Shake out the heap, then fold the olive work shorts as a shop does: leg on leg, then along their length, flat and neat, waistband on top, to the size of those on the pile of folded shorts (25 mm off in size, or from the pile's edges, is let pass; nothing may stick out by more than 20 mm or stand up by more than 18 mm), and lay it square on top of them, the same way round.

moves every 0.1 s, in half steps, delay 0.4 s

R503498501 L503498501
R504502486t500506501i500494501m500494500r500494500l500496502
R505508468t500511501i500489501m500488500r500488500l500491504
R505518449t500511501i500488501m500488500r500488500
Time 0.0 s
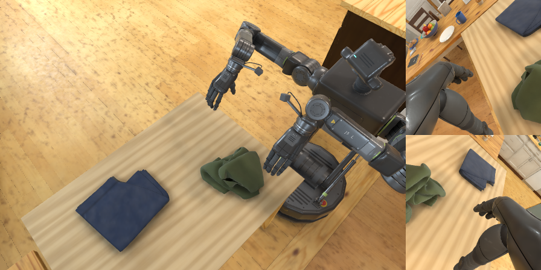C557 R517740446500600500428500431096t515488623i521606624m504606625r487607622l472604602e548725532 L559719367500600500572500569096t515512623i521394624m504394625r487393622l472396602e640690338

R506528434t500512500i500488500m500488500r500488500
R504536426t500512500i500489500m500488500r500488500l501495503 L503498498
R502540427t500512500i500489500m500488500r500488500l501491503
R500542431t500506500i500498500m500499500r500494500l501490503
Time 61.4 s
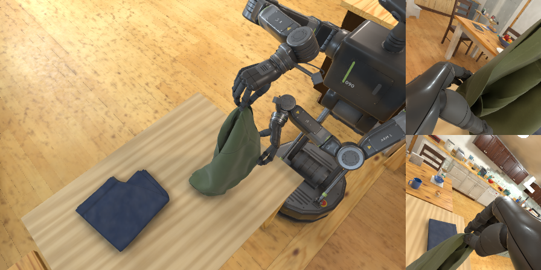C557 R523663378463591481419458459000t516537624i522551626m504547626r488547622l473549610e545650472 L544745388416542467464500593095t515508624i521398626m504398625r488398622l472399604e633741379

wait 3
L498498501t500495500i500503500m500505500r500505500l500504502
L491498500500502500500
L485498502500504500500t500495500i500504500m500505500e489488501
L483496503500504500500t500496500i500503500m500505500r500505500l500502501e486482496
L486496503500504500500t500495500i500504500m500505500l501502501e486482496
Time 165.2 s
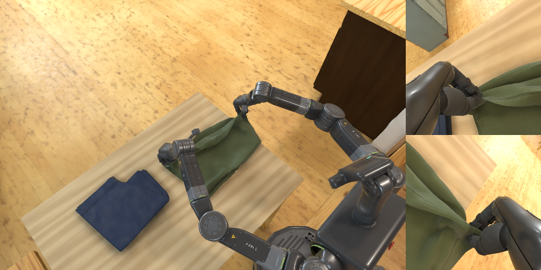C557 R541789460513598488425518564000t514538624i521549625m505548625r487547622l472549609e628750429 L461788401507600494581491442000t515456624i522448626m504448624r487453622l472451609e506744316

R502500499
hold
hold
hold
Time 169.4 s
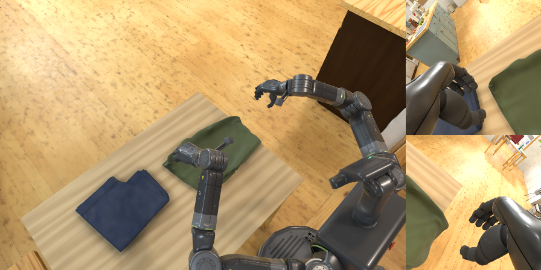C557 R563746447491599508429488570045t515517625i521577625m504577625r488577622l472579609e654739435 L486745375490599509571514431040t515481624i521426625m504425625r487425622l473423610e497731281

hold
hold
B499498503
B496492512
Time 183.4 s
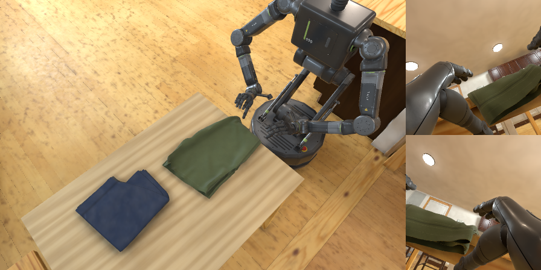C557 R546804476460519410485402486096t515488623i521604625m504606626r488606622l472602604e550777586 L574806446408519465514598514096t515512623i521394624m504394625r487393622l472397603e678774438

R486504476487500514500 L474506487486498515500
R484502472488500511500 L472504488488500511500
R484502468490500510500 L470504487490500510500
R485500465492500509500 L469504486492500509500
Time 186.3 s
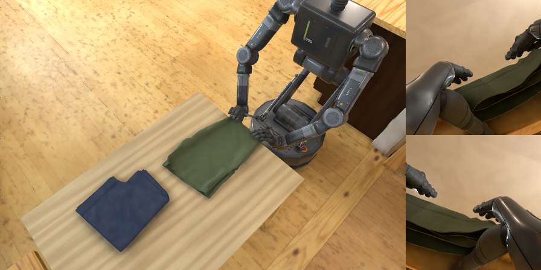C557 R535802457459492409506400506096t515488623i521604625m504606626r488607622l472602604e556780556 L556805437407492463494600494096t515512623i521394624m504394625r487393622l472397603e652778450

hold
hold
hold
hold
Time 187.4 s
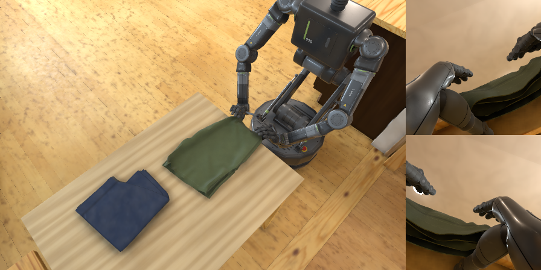C557 R536802459459492409506400506096t515488623i521604625m504606626r488607622l472602603e555780559 L558804439407492463494600494096t515512623i521394624m504394625r487393622l472397603e655778448

hold
R503498501
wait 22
R502496503t500510502i500496501m500496500r500496500l500496502 L504496502t500492501i500504501m500504500r500504500l500504502
R504496507t500516502i500490501m500490500r500490500l500492504 L506496506t500486501i500510501m500510500r500510500l500509504
R507496508t500516501i500490500m500489500r500489499l500490505 L509494508502500499500t499485501i500512501m500512500r500511500l500511505
R507496508502500499500t500512500i500493499m500489500r500490499l500489503 L510494510t499488500i500512500m500512500r500511500l500511503
R507494508t500511500i500493499m500489500r500489500l500488502 L511492507t499488500i500512500m500512500r500511500l500512501
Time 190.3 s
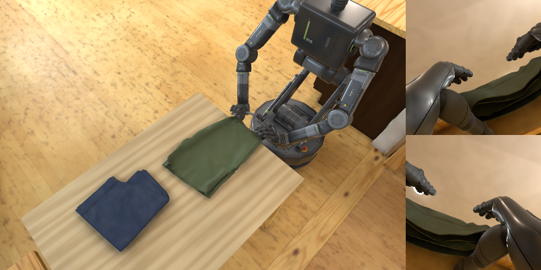C557 R537802459459492409506400506096t515490623i521603625m504605626r488606622l472602604e555780559 L558804439407492463494600494096t516510624i521395624m504395625r487394622l472398604e655778448

R505492509i500489500m500488500r500487500l500492501 L510492506t500487500i500512500m500512500r500511500l500510500
R507492508501500497500t499507500i500488500m500488500r500487500l500495500 L510490506502502499500t500494500i500512500m500512500r500511500
R507492508502500496500i500490500m500493500r500494500l500496500 L510490506503502498500t500496500i500505500m500505500r500510500l499500499
R507492508502500496500i500495500m500495500r500495500 L510490506504500495500t500498500i500504500m500505500r500505500
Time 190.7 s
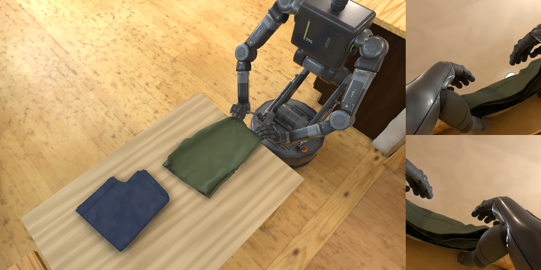C557 R538801461459493409506400505068t516508624i521591625m504591626r488592621l473586609e554780562 L560803441407493463495600495067t515493624i521411625m504410625r487409622l473415610e658778447

R505490509504500495500t500503500i500497500m500496500 L508488507504500495500t500497500m500503500r500503500
R506490506504500495500t500503500i500498500m500498500r500493500l500495500 L507488505504500495500t500496500i500503500m500502500r500505500l500504500
R506488506505500497500t501514498i500492499m500495499r500493500l500494500 L507488505504500495500t501485498i500509499m500505499r500507500l500506500
R505488504504498495500t500502500i500498500m500498500r500499500l500499500 L507486505504500495500t500497500i500502500m500501500r500502500l500501500
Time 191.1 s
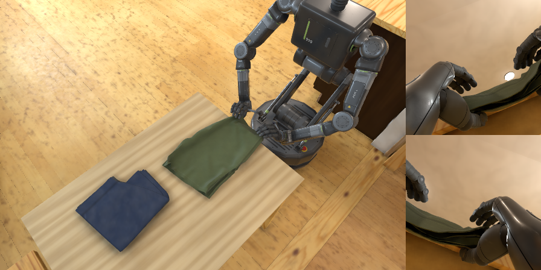C557 R539800462458495409504400504050t515514625i521578626m504580626r488580622l473580609e553780565 L562802442407495463496600497050t515486625i521421625m504420625r487421622l472420609e661777444

R504488507504500495500t500498500i500502500m500500499r500503500l500504500 L506486503504500495500t499502500i500498500r500497500l500497500
R506488506504500495500m500502500 L506486503504500495500t499508500
R506488506506500494500t500497500l500502500 L506486503504500495500t499506500m500499500
R505488504506500494500r500501500 L506486503506500494500
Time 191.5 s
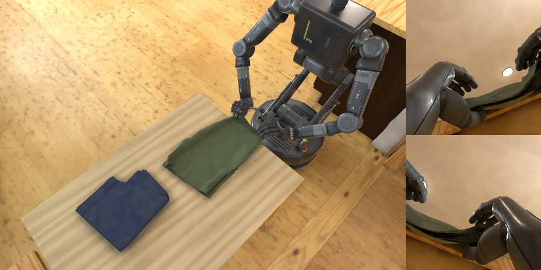C557 R540798463459500409500400500036t515523624i521572625m504575625r488573622l472575609e551779569 L563800443407500463500600500035t516476624i521428625m504425625r487427622l472425609e665776442

R505488504504500495500 L505486501506500494500
R502488503504500495500 L503488501
R502490503 L502490499503500498500
Lt500499500
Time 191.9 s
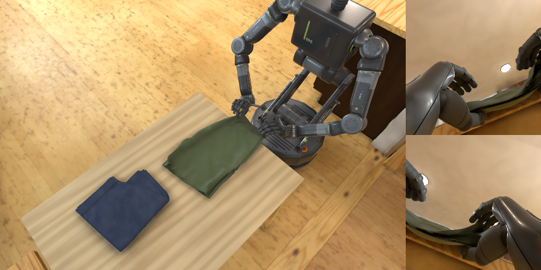C557 R540796464459505409496400496045t515517624i521577625m504577625r488577622l472579609e550778573 L564798443407505463504600504047t515485624i521423625m504423625r487423622l472421609e669775439

hold
R500498500500500500500 Lt500498500
hold
Lt500498500
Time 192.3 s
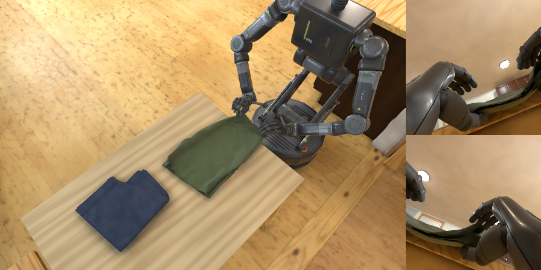C557 R541795464459508409494400494045t515517624i521577625m504577625r488577622l472579609e549777575 L565796443407508463506600506047t515486624i521423625m504423625r487423622l472421609e670774438

R501498502t500505500i500495500m500495500r500495500l500496500 Lt500495500i500505500m500505500r500506500l500505500
R501498502502500499500 L504498502t500495500
R502500503t500505500i500495500m500495500r500495500l500496500 L505498504501500497500t500495500i500505500m500505500r500506500l500505500
R502500503502500499500t500504500i500495500m500495500r500495500l500495500 L505500504t500496500i500505500m500505500r500506500l500505500
R504500502502500496500t500504500i500495500m500495500r500495500 L504500502502500496500t500496500i500505500m500505500r500506500l500505500
Rt500504500i500495500m500495500r500495500l500495500 L504500502t500496500i500505500m500505500r500506500l500505500
R503500501502500496500t500504500i500495500m500495500r500495500l500495500 L505500504503500498500t500495500i500505500m500505500r500506500l500505500
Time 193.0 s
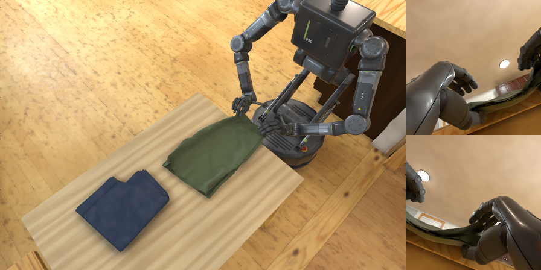C557 R541795464459508409493400494037t515520624i521572625m504573625r488573622l472576609e549777575 L565796443407508463506600506038t515481624i521427625m504428625r487428622l472425609e671774438

Rt500504500i500495500m500495500r500495500l500495500 L505500504503500498500t499495500i500505500m500505500r500506500l501505500
R502500503502500499500t500505500i500495500m500495500r500495500l500495500 L504500502t499495500i500505500m500505500r500506499l501505500
R502498503502500499500t500505500i500495500m500495500r500495500l500494500 L504500502501500497500t500494500i500505500m500505500r500506499l500505500
Rt500505500i500495500m500495500r500495500l500494500 Lt500494500i500505500m500505500r500506500l500505500
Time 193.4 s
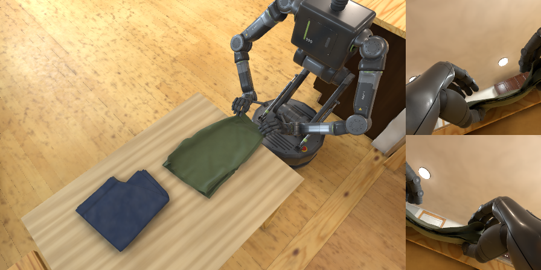C557 R541796465459511409491401492027t515525624i521566625m504566625r488566622l472569609e549777576 L565797444408511464509599508027t516476625i521434625m504434625r487436622l472432609e672774438

Rt500505500i500494500m500495500r500495500l500494500 Lt500494500i500505500m500505500r500505500l500505500
Rt500505500i500494500m500495500r500495500l501494500 Lt500494500i500505500m500505500r500505500l500505500
Rt500506500i500494500m500495500r500495500l501494500 Lt500494500i500505500m500505500r500506500l500505500
Rt500506500i500494500m500495500r500495500l500494500 Lt500494500i500506500m500505500r500505500l500505500
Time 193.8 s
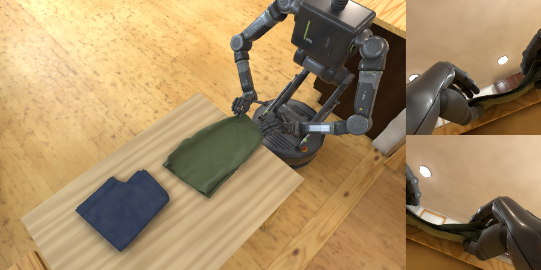C557 R541796465459512410490401491017t515529625i521561626m504561625r488561622l472563609e549777577 L566797445408513464510599509016t515471625i521439625m504440625r487442621l472437609e673773438

Rt500506500i500494499m500494500r500495500l500494500 Lt499493500i500506500m500506500r500505500l500505500
Rt500508499i500493498m500494499r500495500l500494500 Lt499492499i500507498m500506499l500505500
Rt500505499m500493499r500495500 Lt499495499i500508498m500507499l500505500
Rt500514496i499492497m501496498r500496500 Lt501477492i499512496m500506497
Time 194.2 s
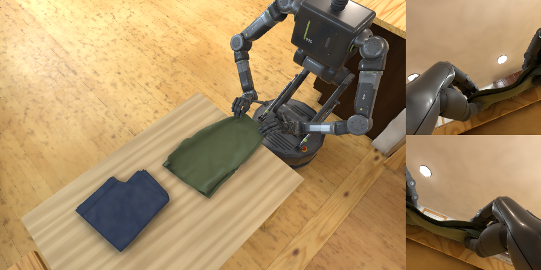C557 R541796465459512410490401491006t515534625i521554626m504555626r488555622l473556610e549777577 L566797445408513464510599509005t516465625i521445626m504445626r487449622l472444609e673773438

Rt503531487i498483493m501492495 Lt504461482i498520491m501510494
Rt505545476i497475488m501488492 Lt507449470i497527486m502514491
Rt506547472i497473486m501486492 Lt507450471
hold
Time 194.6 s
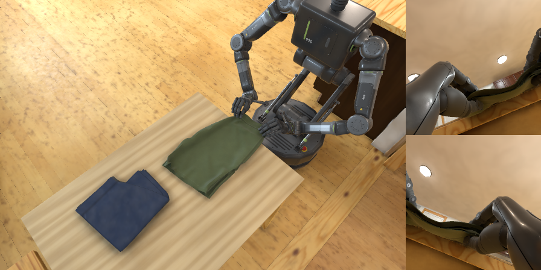C557 R541796465459512410490401491003t515534626i521552626m503551627r487549622l472549610e549777577 L566797445408513464510599509002t515466626i521448626m504449627r487452622l472450609e673773438

Ri497473486 Lm504514492
Li497528486
Rt506546473m500486492
hold
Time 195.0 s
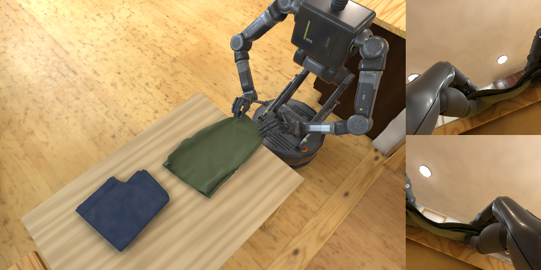C557 R541796465459512410490401491000t516537625i521552626m503551626r488547622l472549610e549777577 L566797445408513464510599509000t515463626i521448626m501449626r487453622l472451609e673773438

hold
R502492499504500495500i496472485 L501490497504500495500
R503484498508502491500 L502482496508502491500e513482479
R505476497513504486500 L505472493514504488500
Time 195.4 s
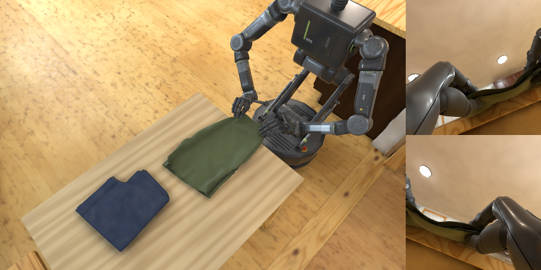C557 R541796465459512410490401491000t516537625i522552626m505551626r488547622l472549610e549777577 L566797445408513464510599509000t515463626i521448626m502448626r487453622l472451609e673773438

R508470498516504484500 L507468492516504484500
R509466495515504482500 L507464492515504482500
R510466497515504482500e491490517 L508466493515504482500
R510466497517504481500 L507466492515504482500
